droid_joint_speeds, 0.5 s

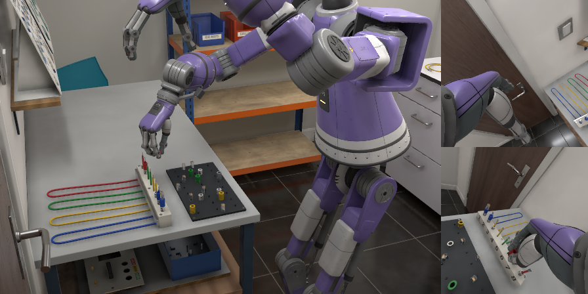R joints 50 41 -45 110 43 -70 20, 481 -122 108, 0 0 -100, 88 48 0, 4, tips 15 37 124, 24 56 126, 6 57 125, -10 41 57. L joints 110 37 -48 85 63 -108 35, 536 209 496, 0 0 -100, -100 0 0, 96, tips 15 12 123, 21 -106 124, 4 -106 125, -13 -107 122. Torso joints 516. Base. Camera 765 1157 773, -31 -84 -45, -94 35 -1

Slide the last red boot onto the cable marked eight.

[0.05, 0.13, 0.10, -0.31, 0.30, 0.18, -0.37, 1.00, 0.000, 0.000, 0.000, 0.000, 0.000, 0.000, 0.000, 0.000, 0.000, 0.000, 0.002, -0.003, 0.00, 0.00, 0.00, 0.00, 0.00, 0.00, 0.00, 0.00, 0.000, 0.000, 0.000, 0.000, 0.000, 0.000, 0.000, 0.000, 0.000, 0.000, 0.000, 0.000, 0.000, 0.000, 0.000, 0.000]
